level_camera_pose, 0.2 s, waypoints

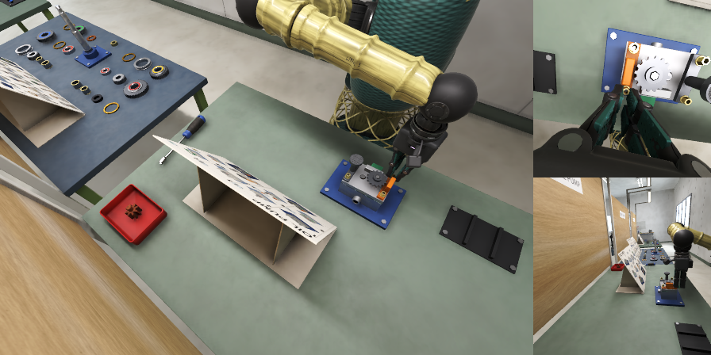R 296 568 357, -1 100 -1, -72 0 69, 9. Base. Camera 674, -7 85 52, 100 8 0
R574642339499600499428500569009 B500500500

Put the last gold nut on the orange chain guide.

R575642338499600499448500586000
